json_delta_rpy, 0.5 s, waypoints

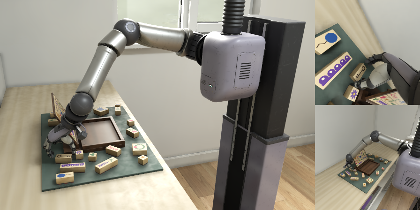R 596 -117 49, -18 -21 -96, 94 -32 -11, 58, tips 13 4 105, 20 75 106, 5 75 105, -8 34 55. Base. Camera 702 812 580, -41 -84 -37, -90 43 3

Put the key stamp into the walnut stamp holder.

{"arm": {"position": {"x": -0.7, "y": -0.1, "z": -19.5}, "grip": 0.72, "thumb": {"thumb_x": 0.1, "thumb_y": 1.3, "thumb_z": 0.0}, "index": {"index_x": 0.0, "index_y": -1.4, "index_z": 0.0}, "middle": {"middle_x": 0.0, "middle_y": -1.9, "middle_z": 0.0}, "ring": {"ring_x": 0.1, "ring_y": -0.4, "ring_z": 0.1}}, "base": {"forward": -0.3, "left": -0.1, "turn_left": 0.0}}
